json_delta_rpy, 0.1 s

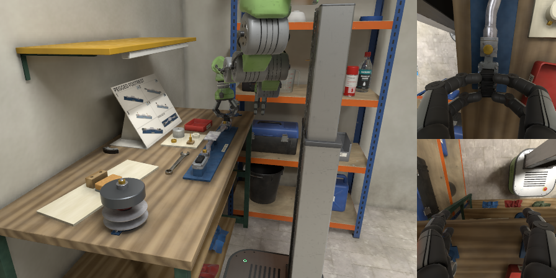R 137 -519 83, 0 0 -100, 0 100 0, 126, tips 18 -74 147, 18 74 147, -18 74 147, -18 -74 147. L 286 -346 75, -13 7 -99, 99 2 -13, 16, tips 19 17 130, 18 -15 130, -18 -15 131, -18 17 131. Base. Camera 4 1104 505, 24 -91 -35, -97 -25 -1

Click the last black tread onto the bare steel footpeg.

{"left": {"position": {"x": 0.2, "y": -1.1, "z": -1.3}, "rotation": {"roll": -0.1, "pitch": -0.2, "yaw": 0.0}, "grip": 0.01}}
